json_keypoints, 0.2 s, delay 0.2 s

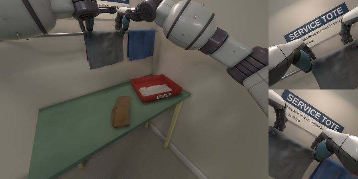R 955 -147 407, 60 25 -76, 73 23 64, 16, tips 21 42 154, 30 78 155, 5 78 155. L 901 29 410, 65 7 -76, -73 -23 -65, 15, tips 21 -40 154, 30 -76 156, 5 -76 156. Base. Head -17 33. Camera 265 -26 438, 80 -25 -54, -29 -96 0
{"right": {"points": [883.8, -176.8, 498.7, 942.1, -151.5, 395.4, 968.4, -143.2, 418.6], "thumb": [21.3, 41.6, 153.6], "index": [30.4, 77.6, 155.2], "middle": [5.3, 78.4, 154.8]}, "left": {"points": [822.7, 20.3, 500.1, 888.1, 24.5, 398.1, 913.8, 32.6, 421.0], "thumb": [21.4, -39.9, 154.1], "index": [30.3, -75.7, 155.7], "middle": [5.1, -75.6, 155.7]}, "base": [0.0, 0.0, 0.000], "head": [-0.297, 0.576]}

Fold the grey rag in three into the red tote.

{"right": {"points": [882.0, -177.9, 500.4, 945.6, -150.9, 401.8, 961.0, -146.1, 415.3], "thumb": [22.1, 51.5, 150.9], "index": [30.1, 70.5, 153.2], "middle": [5.5, 73.8, 153.2]}, "left": {"points": [820.9, 19.5, 500.9, 891.5, 25.6, 403.5, 906.3, 30.2, 416.7], "thumb": [21.7, -51.4, 151.3], "index": [30.0, -67.6, 153.6], "middle": [6.1, -69.8, 153.8]}, "base": [-0.1, 0.0, 0.000]}
